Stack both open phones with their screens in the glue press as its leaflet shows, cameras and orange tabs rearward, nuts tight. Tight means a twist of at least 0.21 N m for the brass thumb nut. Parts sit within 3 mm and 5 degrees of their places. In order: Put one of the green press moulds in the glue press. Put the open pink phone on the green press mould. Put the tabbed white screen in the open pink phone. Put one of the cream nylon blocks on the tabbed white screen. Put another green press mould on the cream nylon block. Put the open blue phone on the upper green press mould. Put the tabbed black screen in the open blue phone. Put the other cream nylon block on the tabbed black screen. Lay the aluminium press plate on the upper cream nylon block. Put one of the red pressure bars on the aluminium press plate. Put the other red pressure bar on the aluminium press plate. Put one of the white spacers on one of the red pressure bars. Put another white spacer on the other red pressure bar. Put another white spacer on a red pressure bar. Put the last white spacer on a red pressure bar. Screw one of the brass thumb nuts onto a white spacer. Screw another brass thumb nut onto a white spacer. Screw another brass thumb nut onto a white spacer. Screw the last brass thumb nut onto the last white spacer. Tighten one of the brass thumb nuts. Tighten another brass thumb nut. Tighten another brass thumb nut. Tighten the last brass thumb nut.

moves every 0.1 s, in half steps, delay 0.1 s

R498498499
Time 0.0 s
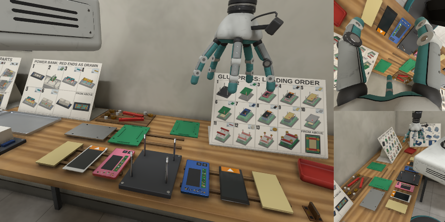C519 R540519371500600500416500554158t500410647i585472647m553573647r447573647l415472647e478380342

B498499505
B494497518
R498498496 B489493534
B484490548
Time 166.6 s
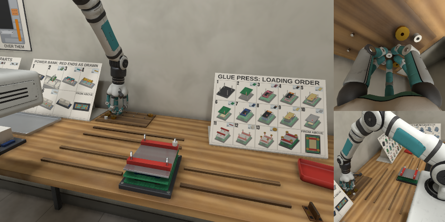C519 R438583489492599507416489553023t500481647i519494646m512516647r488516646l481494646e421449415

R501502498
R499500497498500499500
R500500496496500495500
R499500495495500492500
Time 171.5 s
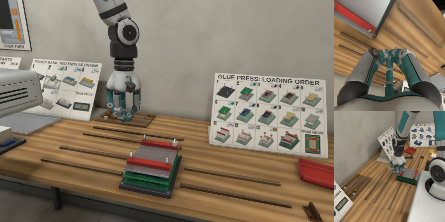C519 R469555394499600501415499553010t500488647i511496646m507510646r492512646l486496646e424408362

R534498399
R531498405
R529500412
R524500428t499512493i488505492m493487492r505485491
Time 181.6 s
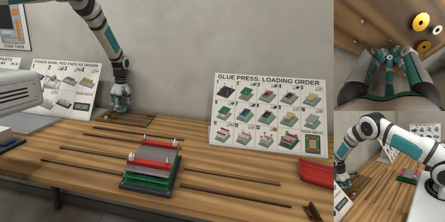C519 R441585497500600500414499550015t500485647i515495646m509513647r491513647l484495646e420457420

Rt500500499i500501500m499500500r500499500l504502500
Rt500503499i497501499m498497498r502497498l503501499
Rt500507496i492503495m494492494r506492494l508502495
Rt500511494i486504491m491487491r509487491l513504491
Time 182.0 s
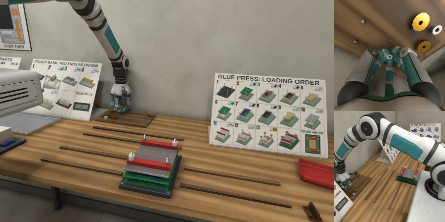C519 R441584497500600500414499550013t500486647i514495647m509512647r491512648l487496647e420457420

Rt500512493i485505490m490486490r510486490l514504490
Ri486505491l514504491
R501492498
R501486498r510487491
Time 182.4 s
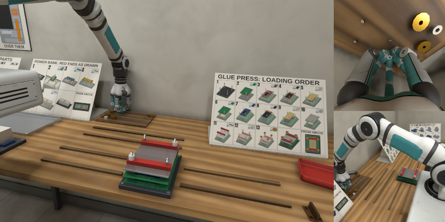C519 R441585497500600500414499550010t500488646i513496646m508511646r492511647l488496646e420457420

R501480498
R499478497
R499482497
R501492498
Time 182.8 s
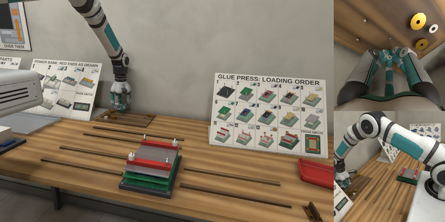C519 R441581497500600500414499550010t500488646i513496646m508511646r492511647l488496646e420455419

Rr511488490l513503492
hold
R501494498
R500474496
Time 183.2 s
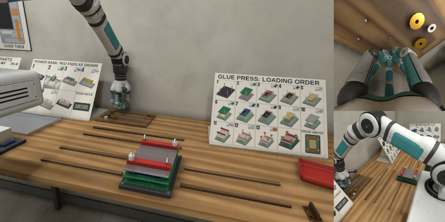C519 R441580497500600500414499550010t500488646i513496646m508511646r492511646l488496646e420455419

R503452490
R510430476
R517418459
R525422438
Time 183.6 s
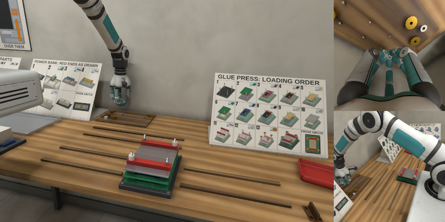C519 R442571494500600501414499550010t500488646i513496646m508511646r492511646l488496646e419447415

R532438419498500499500
R538458409
R540472403
R542484399
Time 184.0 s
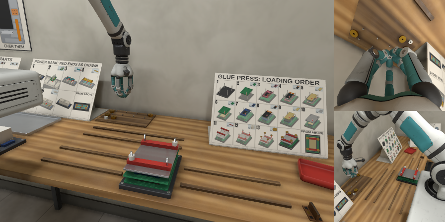C519 R449557478500600501414500550010t500488646i513496646m508511646r492511646l488496646e421431403

R542492399
R542496399
R542498399
R540500398
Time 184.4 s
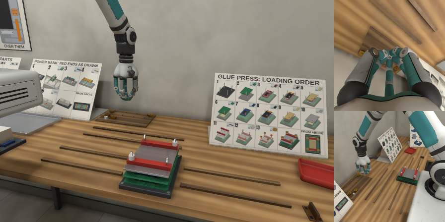C519 R458555456500600501414500550010t500488646i513496646m508510646r492511646l488496646e424421391

R540498398
R540498398m489487490r511488491l513502493
R540498398
R542500399
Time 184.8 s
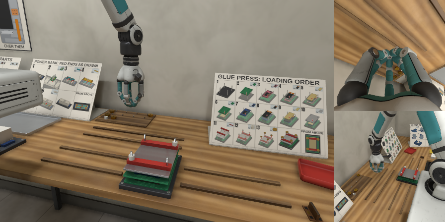C519 R467555433500600501414500550010t500488646i513496646m508511646r492511646l488496646e427416379

R541500401
R538498402
R537498403
R536498409
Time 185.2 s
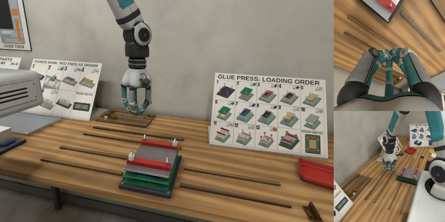C519 R476555411500600501414499550010t500488646i513496646m508511646r492511647l488496646e430412369

R533498417
R526498434
R520498451
R511500474
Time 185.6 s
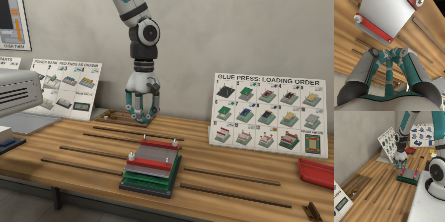C519 R484555393500600501414499550010t500488646i513496646m508511646r492511647l488496646e432411361

R502500492
hold
hold
hold
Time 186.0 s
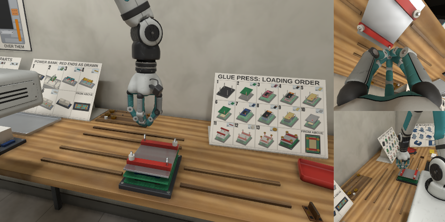C519 R485555390500600500414500550010t500488646i513496646m508511646r492511647l488496646e433411360

hold
R497500501
Ri487504492r512488490l513504492
hold
hold
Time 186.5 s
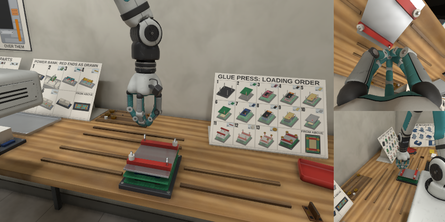C519 R485555390500600500414500550010t500488646i513496646m508511646r492511647l488496646e433411360

R498518499
R498534499
R500532500
R500522500
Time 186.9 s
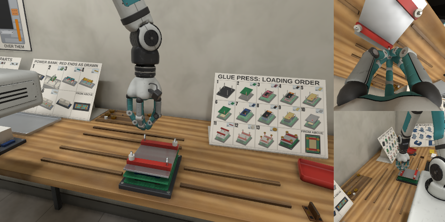C519 R485559390500600500414500550010t500488646i513496646m508511646r492511647l488496646e435412362

R498516499
R498514499i487505492l513502493
R499516497
R501520498
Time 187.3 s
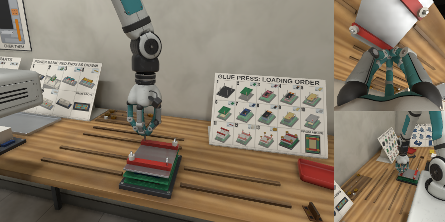C519 R485564390500600500414500550010t500488646i513496646m508511646r492511647l488496646e438414364

R500520500
R498518499t500508496i490504495m492490493r509491493l510502495
R498512499t500503499i497501499m497496498r503497498l503501499
Rt500499500i500500499m500501500r500501500l499500500
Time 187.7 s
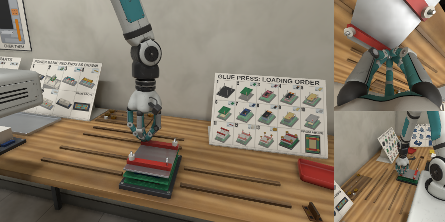C519 R485569390500600500414500550010t500488646i513496646m508511646r492511647l488496646e442417366

Ri500500499m500501500
Rt500499499i500500499r500501499
Ri501500499m500501499r500501499l499499499
Rt500497500i503499500m502502500r498502500l497499500
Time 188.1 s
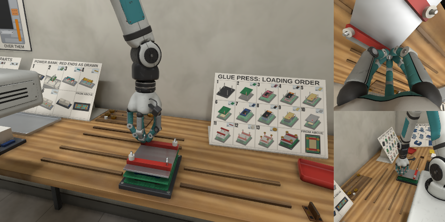C519 R485569390500600500414500550014t500486647i514495646m509512647r491512647l486496646e442417366

Rt500493500i507498500m504506499r496505500l493497500
Rt500494500i506498501m503505500l494498500
Ri503499501m502503500l497499500
Rr499501500
